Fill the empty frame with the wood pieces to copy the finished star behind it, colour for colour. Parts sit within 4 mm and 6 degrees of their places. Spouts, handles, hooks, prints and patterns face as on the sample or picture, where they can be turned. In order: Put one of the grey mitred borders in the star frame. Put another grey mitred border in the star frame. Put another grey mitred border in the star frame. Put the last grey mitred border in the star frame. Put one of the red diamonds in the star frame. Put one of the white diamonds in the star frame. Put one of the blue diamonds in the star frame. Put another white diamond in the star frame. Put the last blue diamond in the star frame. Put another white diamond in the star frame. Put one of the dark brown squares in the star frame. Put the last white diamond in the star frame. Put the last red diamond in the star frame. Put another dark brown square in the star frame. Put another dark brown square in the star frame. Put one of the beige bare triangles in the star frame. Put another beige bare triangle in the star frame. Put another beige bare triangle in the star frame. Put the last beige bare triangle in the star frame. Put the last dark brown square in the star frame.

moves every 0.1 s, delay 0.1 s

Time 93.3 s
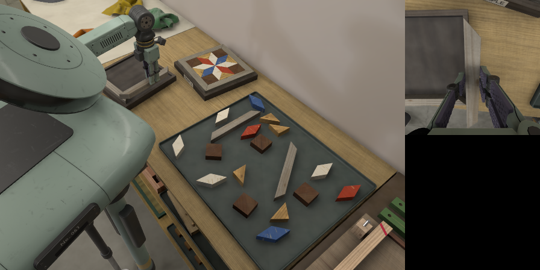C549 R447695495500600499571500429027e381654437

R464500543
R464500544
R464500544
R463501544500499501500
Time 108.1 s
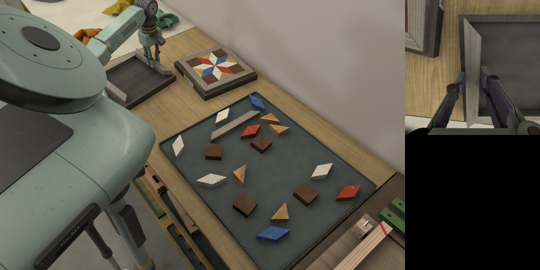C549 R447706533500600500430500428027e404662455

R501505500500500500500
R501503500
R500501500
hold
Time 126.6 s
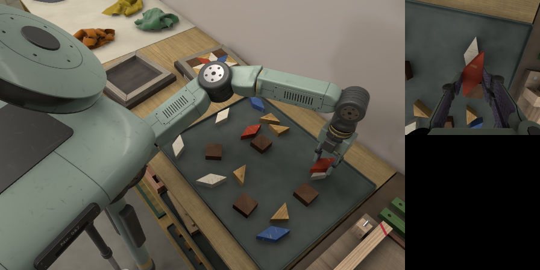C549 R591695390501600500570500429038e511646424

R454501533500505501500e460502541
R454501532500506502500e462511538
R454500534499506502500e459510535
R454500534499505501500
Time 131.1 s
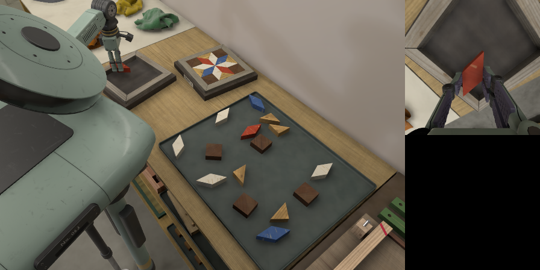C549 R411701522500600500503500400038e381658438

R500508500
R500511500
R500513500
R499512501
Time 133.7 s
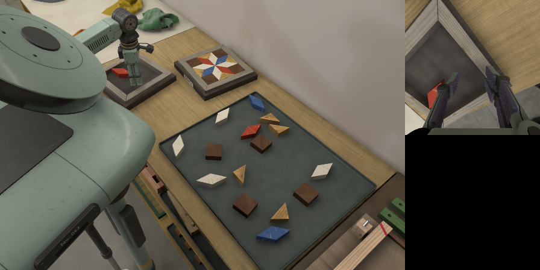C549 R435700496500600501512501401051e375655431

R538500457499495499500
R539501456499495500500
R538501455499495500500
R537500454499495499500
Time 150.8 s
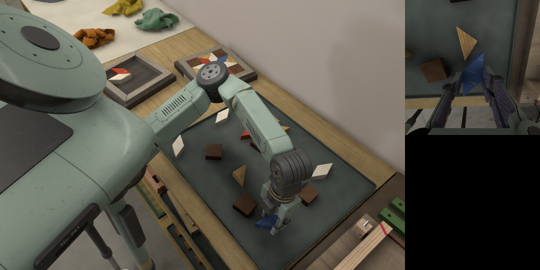C549 R546699346500600500556499417038e510648426

R473492549500492501500e461502539
R471497551501492501500e457504539
R471500549501492501500
R470500550500492501500
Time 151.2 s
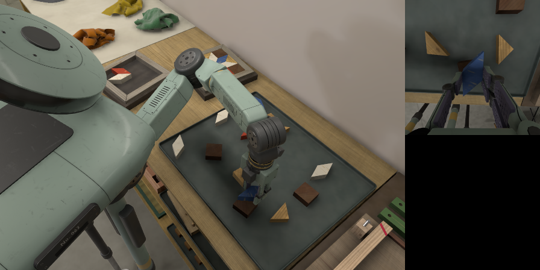C549 R535695367501600500565499424038e494648443

R470500549500492501500
R470501549501492501500e447513527
R469501549501492501500e443512523
R469500549500492501500e434501516
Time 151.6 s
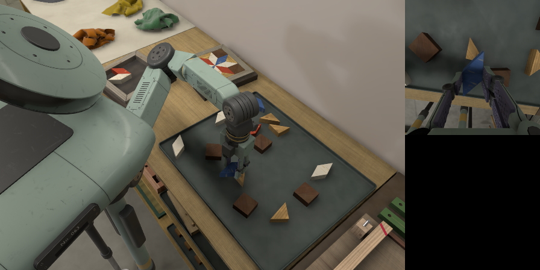C549 R522695388501600500574499432038e471652457

R468500549500492501500e431500511
R468500547501492501500e431499505
R467500547501492501500e431498498
R466500547500492500500e429496490
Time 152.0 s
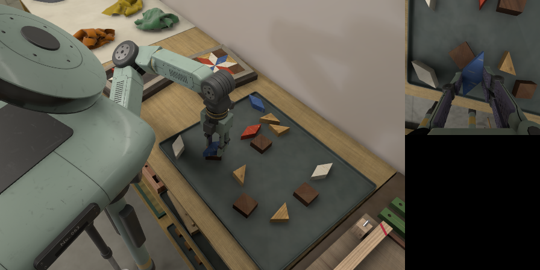C549 R508695408500600500581500442038e442653462

R466500547500492500500e432499486
R466500546501492501500e441504485
R465500546501492501500e442498478
R465500543501492500500e448498475
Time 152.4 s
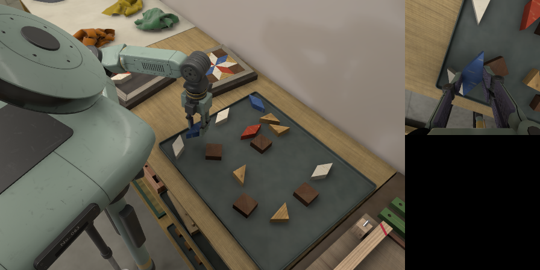C549 R494695428500600500588500452038e413654457

R463500543501492500500e451494470
R462500543500492500500e457498471
R462499544500491501500e464503475
R461500543501492501500e469497473
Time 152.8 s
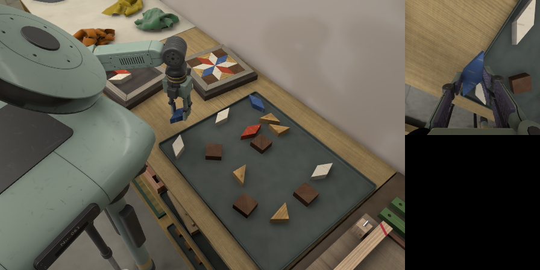C549 R480695445500600500592500461038e391653445

R461500542501492500500e473495473
R461499541501492500500
R460500541501492500500
R460501540500492501500e486492480
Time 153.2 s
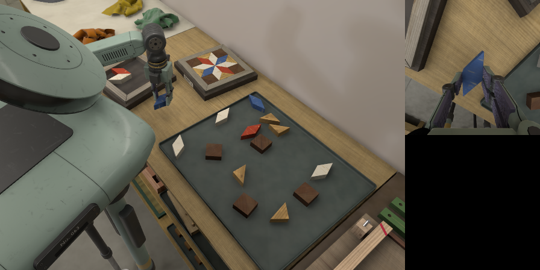C549 R463695463500600500596500473038e379653435

R459500540500492501500e489490482
R459499540501492501500e492497488
R459500539501492500500
R458501540501492500500
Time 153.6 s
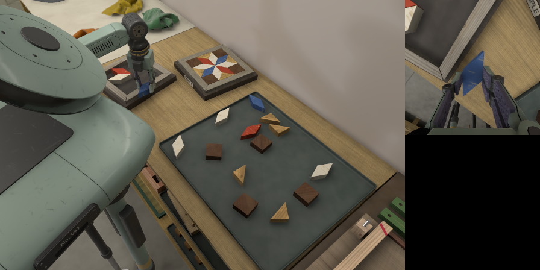C549 R443695482500600499599500486038e374652428

R459502538501492501500
R461503537501492501500
R465507533501493501500
R473510525501495501500
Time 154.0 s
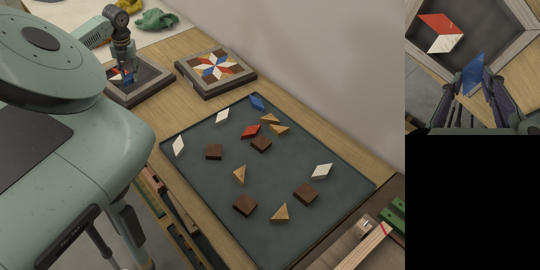C549 R425696498500600500600500498038e372654427

R484512516
R493512509500499500500
R499508503
hold
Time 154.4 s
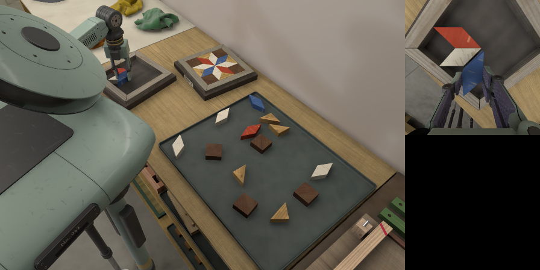C549 R419701504500600500600500502038e373657429

hold
hold
R500501501
R500503501
R500505501
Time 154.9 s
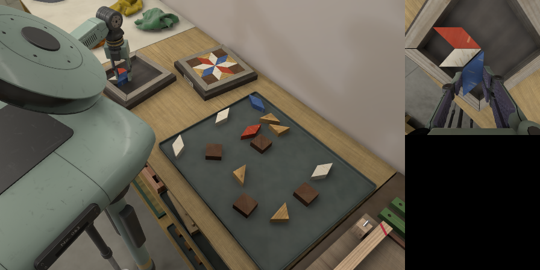C549 R419702504500600500600500502038e372657429

R500507500
R500511500
R500514500
R500512500
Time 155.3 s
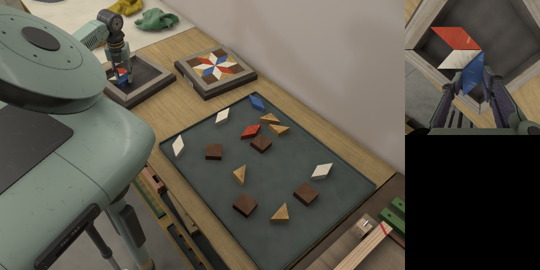C549 R419705505500600500600500502038e372659429

R500507500
R500504500
R500503500
hold
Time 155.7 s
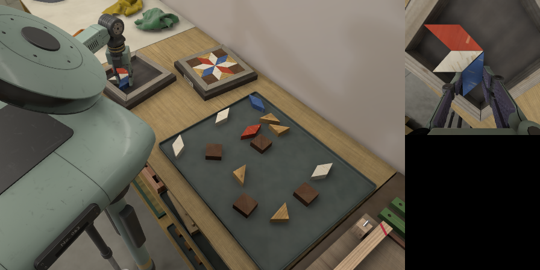C549 R419709505500600500600500502038e372661429

hold
R500500500500499500510
R500500500500499500506
hold
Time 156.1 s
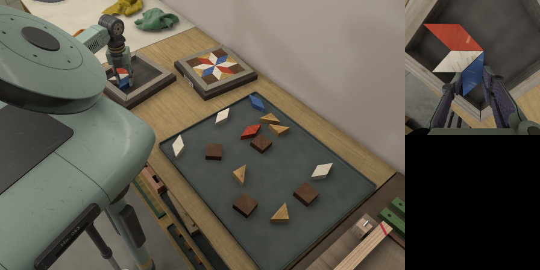C549 R419709505500600500600500502040e372661429

hold
hold
hold
R500492500
R502484498500501500507
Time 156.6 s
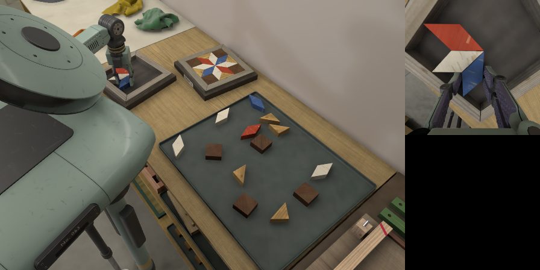C549 R419709505500600500600500503044e372661429

R511480487501503500500
R522483475500505500500
R530488466500506500500
R534494462500506500500
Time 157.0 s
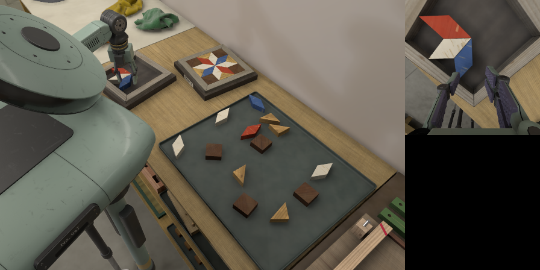C549 R425701498500600500600500497051e371657427

R536498460499507500500
R536499460499507500500e500499500
R535500461499507500500
R535500460499507499500
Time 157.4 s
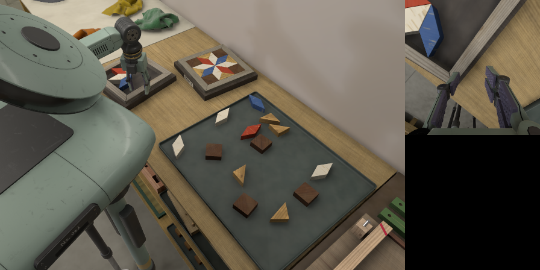C549 R440700480499600501599501487051e371654425

R535500460499507499500
R536500460499507499500
R537500460499507500500
R536501460499507500500
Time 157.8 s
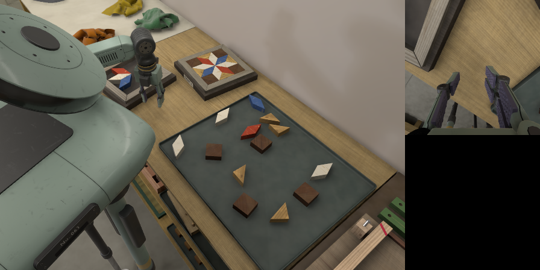C549 R453700465500600501598501478051e373652427

R536501460499507499500
R535500461499507499500
R536500461500507499500
R536500461499507499500e528491522
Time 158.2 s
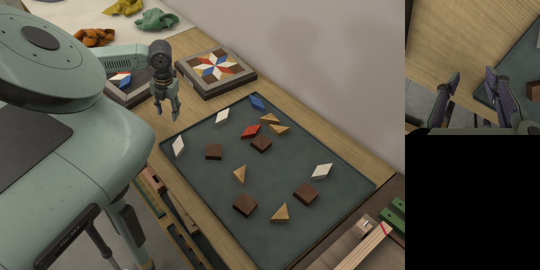C549 R470700446499600501594501467051e380647433

R535500461499507499500e533504531
R534500462499507500500e537501531
R529500468499506500500e536499525
R524500473499504499500e534506523
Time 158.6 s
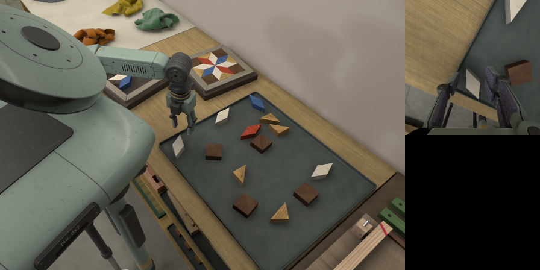C549 R484700430499600501590501457051e394645444

R516502482499503499500e524509518
R511503489e516504510
R505502495500501500500e507499503
Re502500501
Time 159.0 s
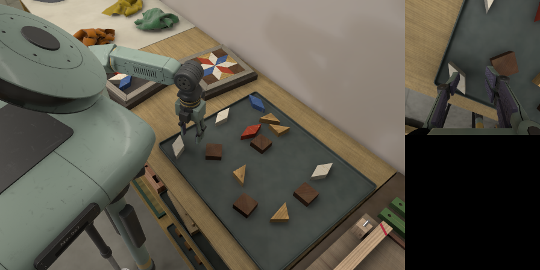C549 R490701423500600500589500454051e405646451

hold
R500500500
B499501500
B495506500
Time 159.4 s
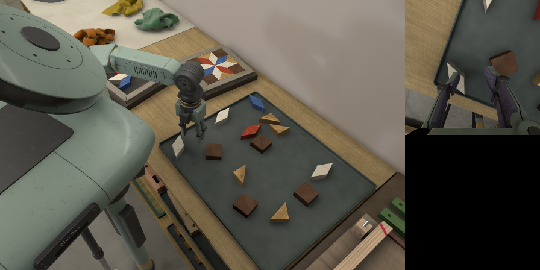C549 R491701422500600500589501453051e406646451

B489515500
B483522500
B482523500
B487517500
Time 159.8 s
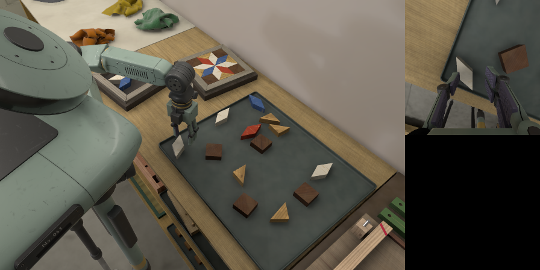C549 R482701422500600500589500453051e399646451

hold
hold
hold
hold
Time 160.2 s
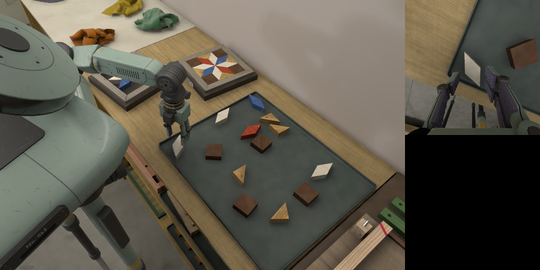C549 R479701422500600500589500453051e393646450

hold
hold
hold
R500503500
R500507501
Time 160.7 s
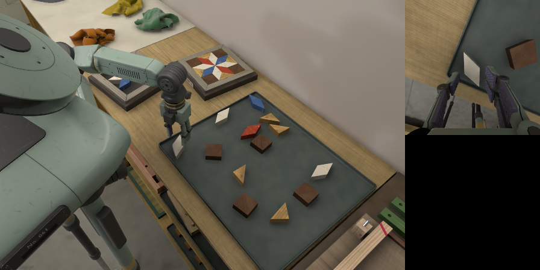C549 R479701422500600500589500453051e394646450

R500513501
R499518500
R499520500
R500519500
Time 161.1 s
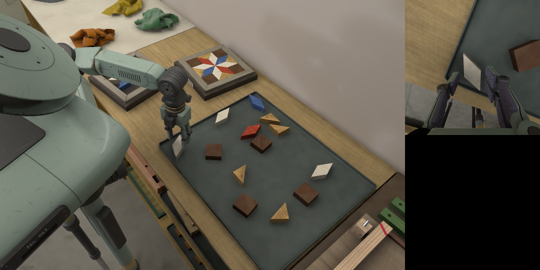C549 R478706422499600500589501453051e393648451

R500513500
R500507500
hold
hold
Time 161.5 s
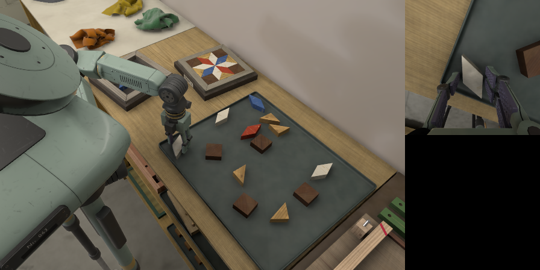C549 R478712422499600500589501453051e393650452

R500500500500500500460
R500500500500500500460
R500500500500500500460
R500500500500500500460
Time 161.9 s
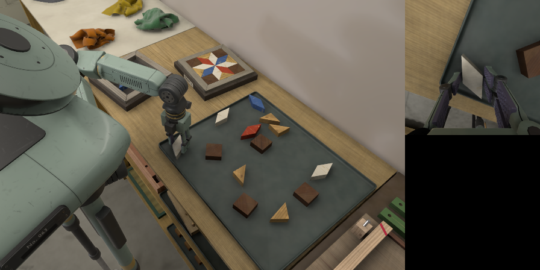C549 R478712422499600500589501453042e394650452

R500500500500500500461
hold
hold
hold
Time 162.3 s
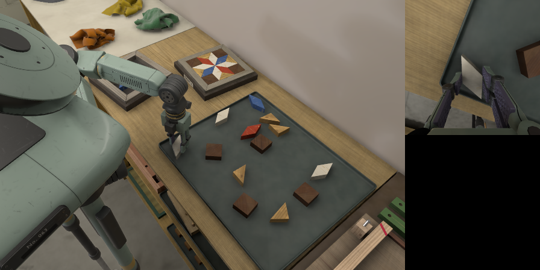C549 R478712422499600500589501453038e394650452

hold
hold
R500490500
R499479502
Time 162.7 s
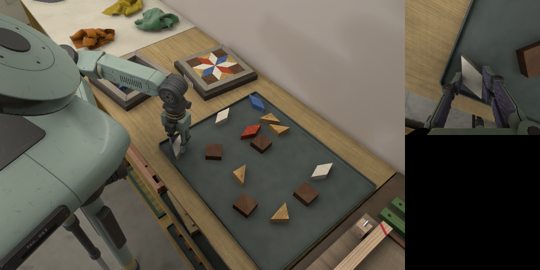C549 R478712422499600500589501453038e394650452

R495470509500499500500
R490466519500497500500
R482472532500495500500e476505488
R475482543500494501500
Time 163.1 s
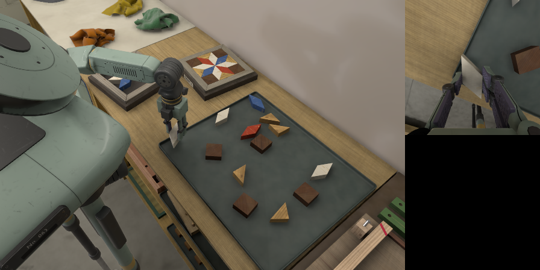C549 R476700426500600500589500455038e389647449

R473492549500494501500
R472497550500494500500
R472500550501493500500e477503483
R471501551501493501500e481493481
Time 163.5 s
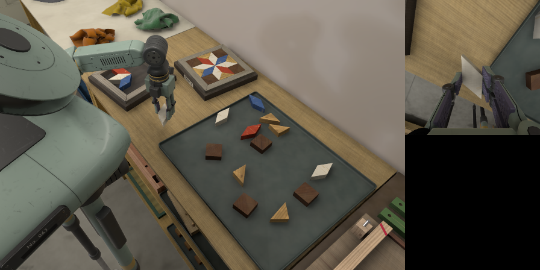C549 R464695448500600499594499465038e377653443

R473500549501493501500e486496486
R472500550501493500500
R472501550501494500500
R471501551501494501500
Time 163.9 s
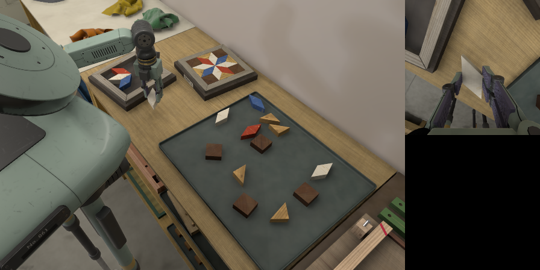C549 R454695467500600499596500473038e370653437

R473500549501493501500
R472500551501493500500
R472501551501493500500
R472501551501493501500
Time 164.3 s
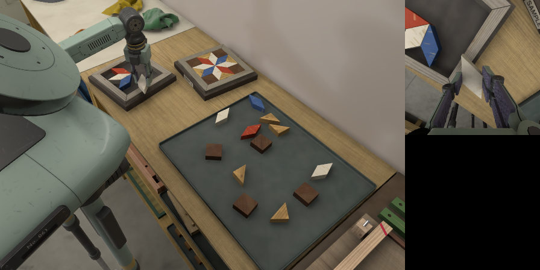C549 R440695491500600499599500484038e370655438

R472501551501493501500
R473501550502494501500
R473502550502494501500
R474504548501494501500
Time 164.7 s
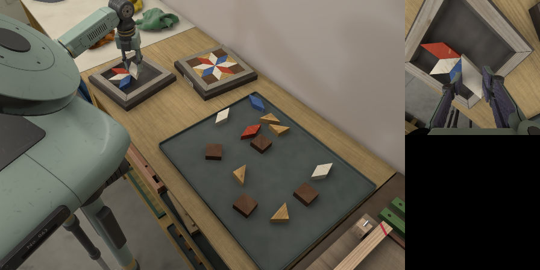C549 R428695513500600499600500494038e374655442

R478507541501494500500
R482510534502495500500
R488512523502497501500
R495512512501499501500
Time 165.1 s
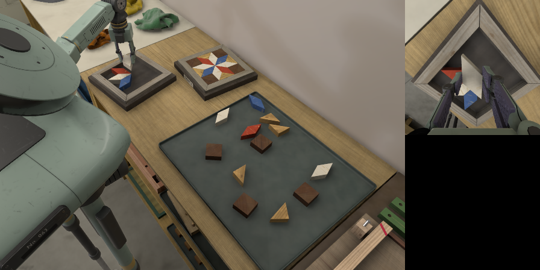C549 R419698529500600500600500502038e382657448

R499508505
hold
hold
hold
R501503499
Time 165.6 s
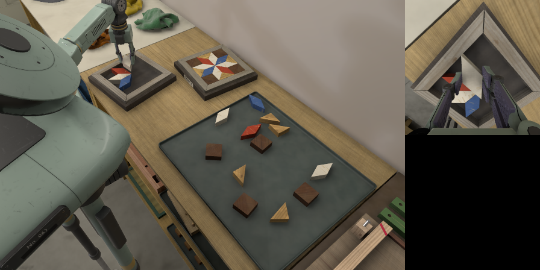C549 R418701531500600500600500502038e383659449

R501505498
R500507499
R500508500
R500511500
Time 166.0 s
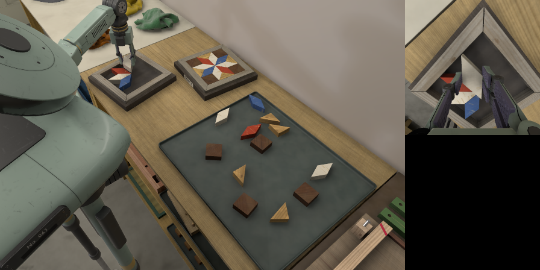C549 R418703530500600500600500502038e383659449

R499513499
R499512499
R500508500
R500504500
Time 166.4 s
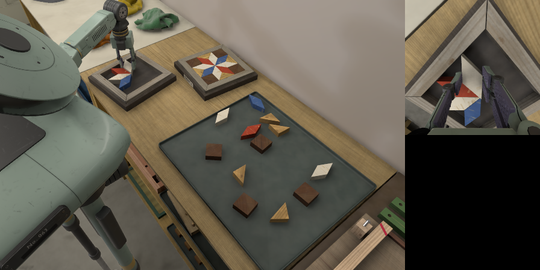C549 R418708530500600500600500502038e381662449

R500502500
R500501500
hold
hold
R500501500500500500510
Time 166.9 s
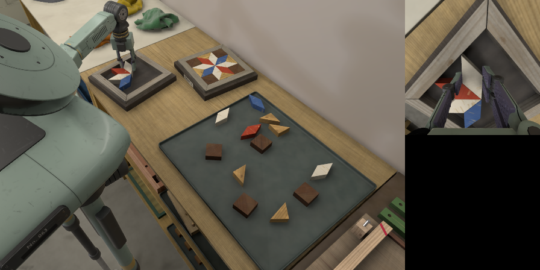C549 R418709530500600500600500502038e381662449

R500501500500500500506
hold
hold
hold
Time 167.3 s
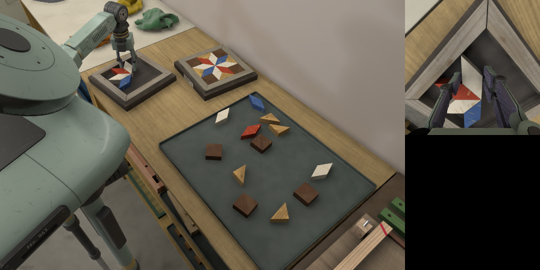C549 R418709530500600500600500502044e381663449

hold
R500491500
R503482499500500500507
R517479494
R532483488500499500500
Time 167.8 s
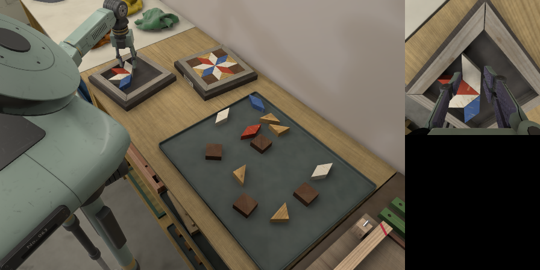C549 R419704530500600500600500502046e382661449

R543489484
R548494482500499500500
R550497481500499500500
R550499481500498500500e515501509
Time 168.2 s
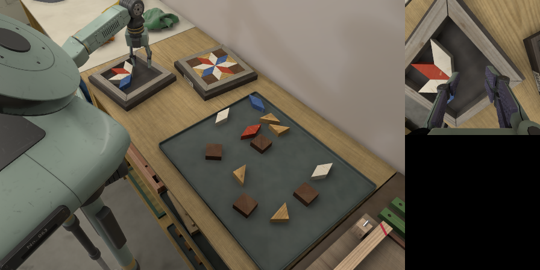C549 R438700522499600501600501504051e386657450

R550500481
R551501481499498500500
R551500481
R551500480500499499500
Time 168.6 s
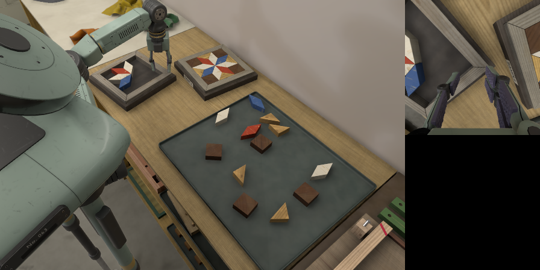C549 R460700514499600500600501506051e393657454

R549501481500499499500
R549501481500498499500
R551501481
R552500481500499500500
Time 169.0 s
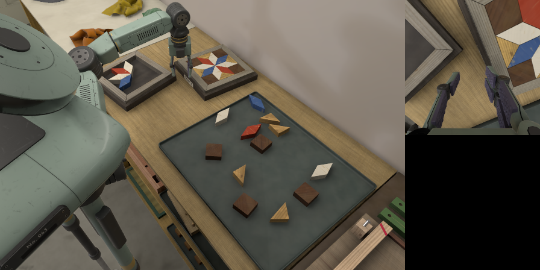C549 R481700506500600501600500509051e404655458

R550500481500498500500
R551500480
R550500481500498500500
R550500481
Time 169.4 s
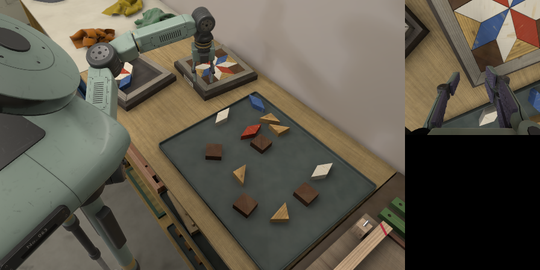C549 R503700497499600500599501511051e420654461

R551500481500499499500
R551500481500499499500
R550501481500498499500
R549501481
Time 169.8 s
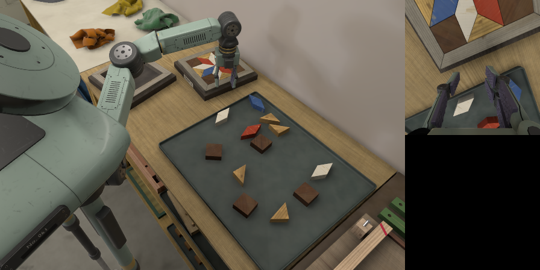C549 R525700489499600500599501513051e439653461

R550502481500499500500
R547503483501499500500
R541505484501499499500
R532507487500499499500
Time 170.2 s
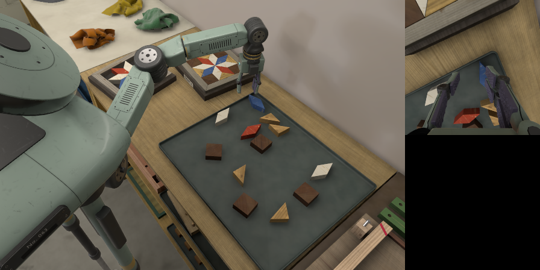C549 R546701481499600500599501515051e459654457

R521508492
R512509496
hold
R501502500
